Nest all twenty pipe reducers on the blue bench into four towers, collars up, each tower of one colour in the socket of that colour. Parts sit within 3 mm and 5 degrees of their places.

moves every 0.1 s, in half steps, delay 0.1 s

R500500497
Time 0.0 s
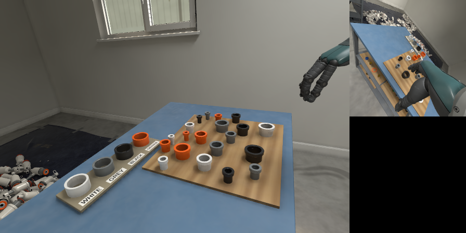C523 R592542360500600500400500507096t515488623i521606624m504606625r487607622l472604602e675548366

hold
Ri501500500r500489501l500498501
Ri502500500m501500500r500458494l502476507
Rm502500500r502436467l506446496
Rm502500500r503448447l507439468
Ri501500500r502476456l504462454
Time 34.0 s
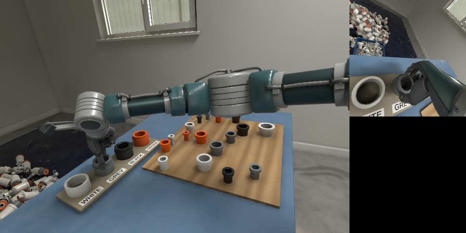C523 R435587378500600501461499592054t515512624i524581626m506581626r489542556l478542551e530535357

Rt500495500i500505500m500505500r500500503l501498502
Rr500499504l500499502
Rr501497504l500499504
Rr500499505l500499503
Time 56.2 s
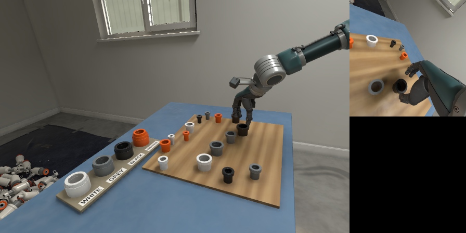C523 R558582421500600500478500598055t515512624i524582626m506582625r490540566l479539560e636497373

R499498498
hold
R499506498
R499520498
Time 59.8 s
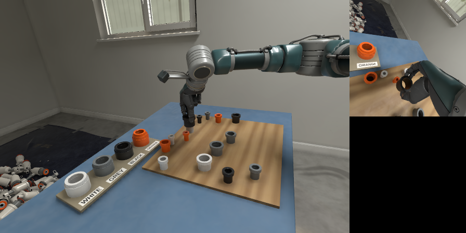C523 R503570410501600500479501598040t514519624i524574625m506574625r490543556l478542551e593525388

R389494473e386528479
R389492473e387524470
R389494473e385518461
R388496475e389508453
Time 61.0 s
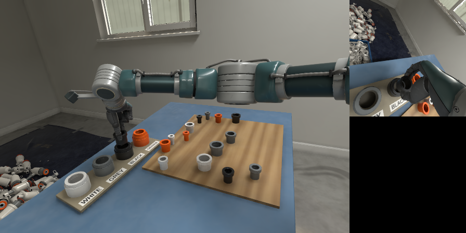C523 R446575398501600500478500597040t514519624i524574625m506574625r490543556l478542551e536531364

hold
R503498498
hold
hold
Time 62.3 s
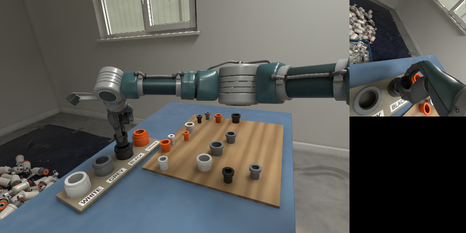C523 R447577397500600500477500597040t514519624i524574625m506574625r490543556l478542551e537532365

R503520498
R503522498t501510499i500495500m500495499
R503520498t500503500i500498500m500498500
R502516496t500499500i500501500m500501500
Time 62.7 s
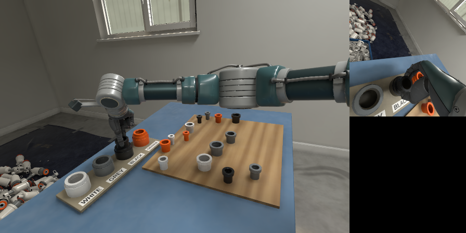C523 R447581397500600500477500597040t514519624i524574626m506574625r490543556l478542551e537534365

R503508498t500499500m500501500
R503504498t500499500i500502500m500502500
Rt500498500i500503500m500503500
Rt500494500i500506500m500507500r500499501l500499501
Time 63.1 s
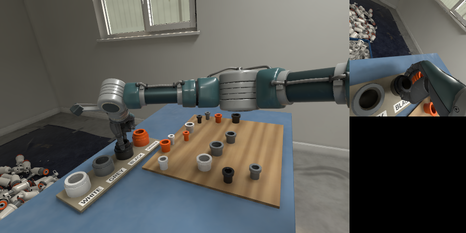C523 R447584397500600500477500597044t514517625i524575626m506576625r490543556l478542551e537536364

Rm500508500r500499502
Rt501497500r500498506l500499504
R502494496m500501500r500499504l501499503
R502474496m500499500l501499506
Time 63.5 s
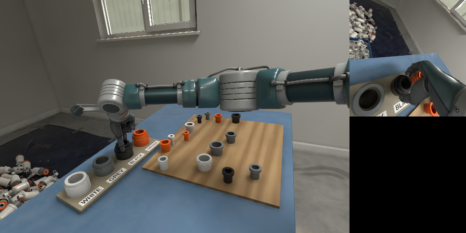C523 R447584397500600500477500597055t515512625i524581626m506584625r490541560l478540553e537536364

R510454497m500498500r500498503
R542450496500498500500r500498503l500499504
R577458492500496500500t500499500i500501500m500500501r500499503l500500502
R602474493500494500500m500501500r500500502
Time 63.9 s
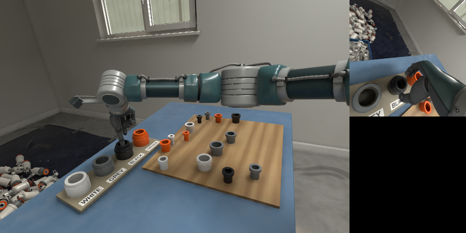C523 R450577397500600500476500597055t515512625i524581626m506582625r490539563l479539558e540534368

R611486491500494500500e603496560
R613498490499494498500r500501502
R612502488499494498500
R612504488499494498500m500499500
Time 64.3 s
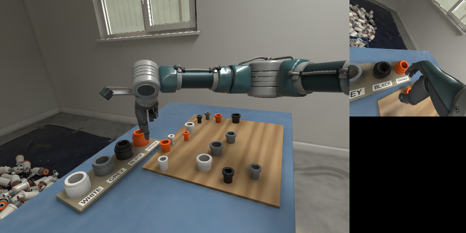C523 R474574396500600501472499596056t515511625i524582626m506583625r490540565l478539559e568533383

R613502490499494498500
R613502490499494498500
R611502491499494498500
R611504491499494498500
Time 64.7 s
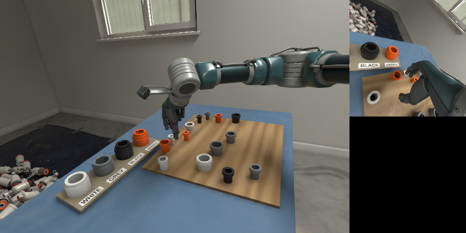C523 R494575394500600501468499595056t515511625i524582626m506582625r490540566l478539559e585529387

R611506491499494498500
R608512491499494498500
R598518491497494500500
R571528491
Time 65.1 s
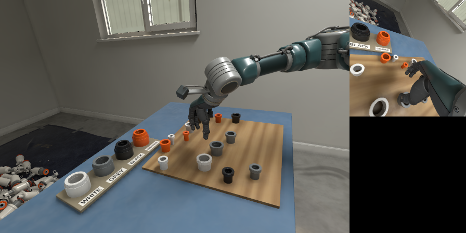C523 R517576393500600501464499593056t515511625i524582626m506582625r490540566l478539559e607517387

R544532495500498500500
R520522497
hold
hold
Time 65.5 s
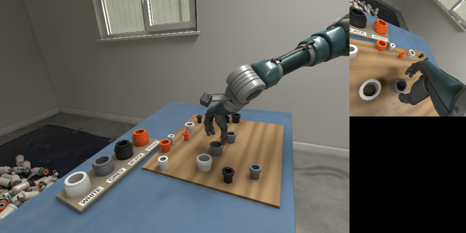C523 R527582392500600501462499593056t515511625i524582626m506582625r490540566l478539559e616509384

hold
hold
R499500498
hold
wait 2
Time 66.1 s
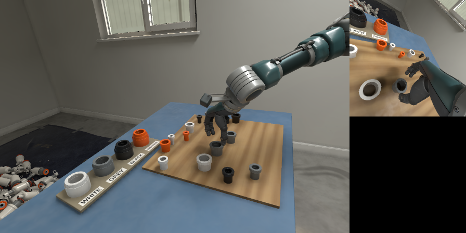C523 R527582392500600501462500593056t515511625i524582626m506582625r490540566l478539559e616510385

R500512497
R499526496
R501532494
R502528496t500502500i500497500m500497500
R500518497t500508500i500492500m500492500
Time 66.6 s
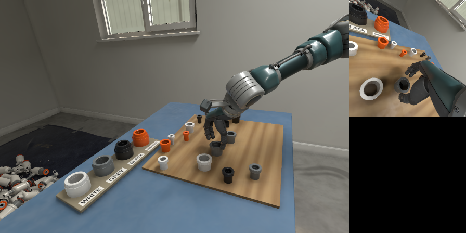C523 R527586392500600500462500593056t515511625i524582626m506582625r490540566l478539559e614511385

R500508497t500511500i500488500m500488500
Rt500511500i500489500m500489500
Rt500502500i500497500m500500499
Rt501505499i499498499m500499499r500500499
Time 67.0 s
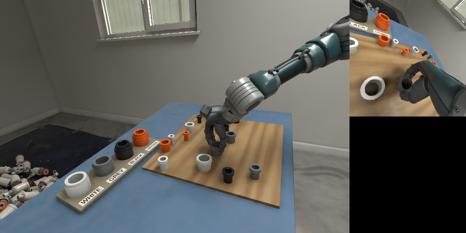C523 R527589392500600501462499593041t515517625i524573626m506573626r490540566l478539559e614512385

Rt501511498i499497499m500497499r500500497l501500498
R502496499t501514497i499494498m500494498
R502478499r500500497l501500497
R499454498t501514497i499491498m500492498r500500497
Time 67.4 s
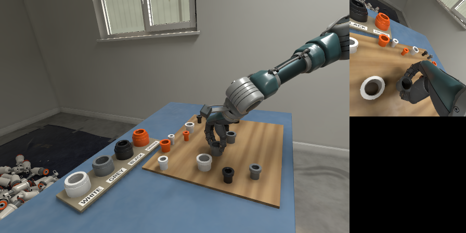C523 R527589392500600500462500593040t515518625i524574626m506574625r490540564l479539558e614512385

R489430496t501514498m500493499r500500497l500500498
R472420493r500500497l500500498
R442434489
R412460484i499492499r500500497l500501498
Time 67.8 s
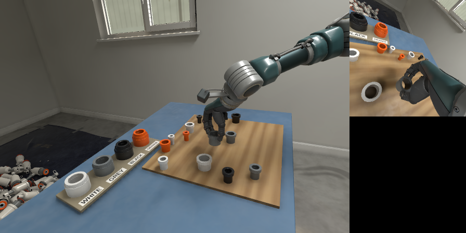C523 R525577392500600501462499593040t515518624i524573625m506573625r490540561l479540555e615511385

R395480481
R391488482r500501498l500501498e390562508
R394490483e390550498
R394490483
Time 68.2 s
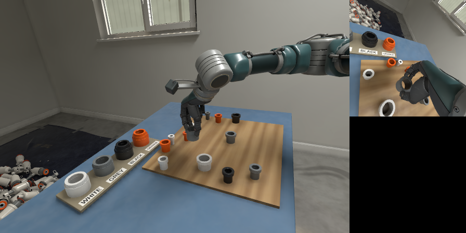C523 R505571389500600500462500593040t515518624i524573625m506573625r491540558l479541553e595524388

R395496481500498500500r499501499l500501499
R394494483
R395492481
R395492481r500501499
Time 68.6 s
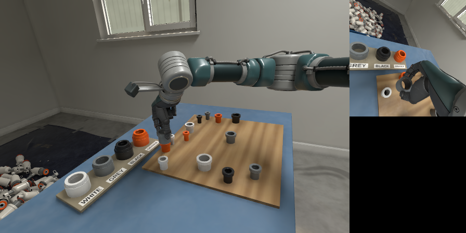C523 R482570385501600500462501592040t515518624i524573625m506573625r490541557l478542552e572532384

R394492483e399506456
R394494483e403498451
R395496484e406492446
R397498483e407490437
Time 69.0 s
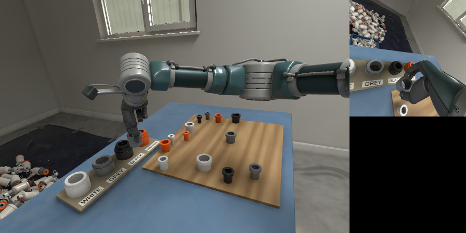C523 R460569382501600500462501592040t515518624i524573625m506573625r490542556l478542551e551534375

R400506483e411490429
R409516486e419490426
R438530492
R471536495
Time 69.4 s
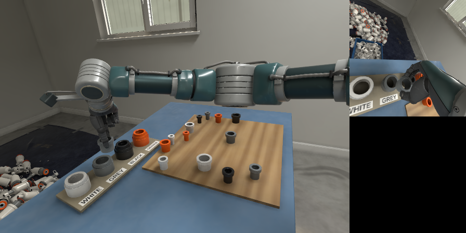C523 R439570378501600499461501592040t515518624i524573625m506573625r490542556l478542551e532532360

R493526500
hold
R502498499
R502498496501500502500
